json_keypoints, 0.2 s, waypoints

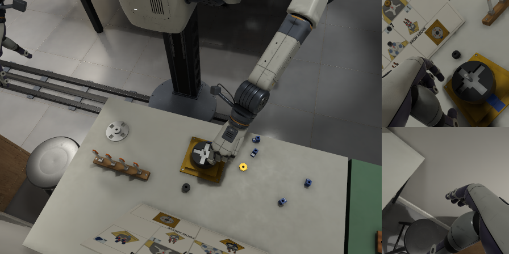R 540 -252 291, 0 0 -100, 100 0 0, 96, tips 15 -12 123, 21 106 124, 4 106 125, -13 107 122, -28 104 102. L 534 386 86, 1 -5 -100, -96 29 -3, 36, tips 16 -12 115, 15 -83 117, 6 -43 74, -10 -40 66, -22 -39 60. Camera 850 448 834, -44 -21 -87, -32 94 -7
{"right": {"points": [539.8, -252.5, 411.4, 481.8, -252.5, 291.4, 597.8, -252.4, 291.4], "thumb": [14.9, -12.0, 123.1], "index": [21.1, 105.6, 124.2], "middle": [3.9, 106.3, 125.3], "ring": [-12.5, 106.7, 121.6], "little": [-28.1, 104.4, 102.2]}, "left": {"points": [532.0, 391.7, 205.4, 506.9, 394.1, 84.8, 560.6, 378.1, 86.3], "thumb": [15.5, -12.1, 114.8], "index": [15.1, -82.9, 117.4], "middle": [6.3, -43.5, 74.2], "ring": [-10.3, -40.3, 65.7], "little": [-21.8, -39.2, 59.8]}}

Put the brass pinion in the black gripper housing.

{"right": {"points": [540.4, -253.0, 410.7, 482.4, -253.0, 290.7, 598.4, -252.9, 290.6]}, "left": {"points": [531.4, 410.5, 193.3, 509.1, 410.5, 72.9, 556.8, 403.4, 73.8], "thumb": [15.6, -17.1, 109.6], "index": [15.8, -77.5, 112.3], "middle": [6.3, -43.5, 73.6], "ring": [-10.4, -40.4, 65.7], "little": [-21.5, -39.2, 59.8]}}
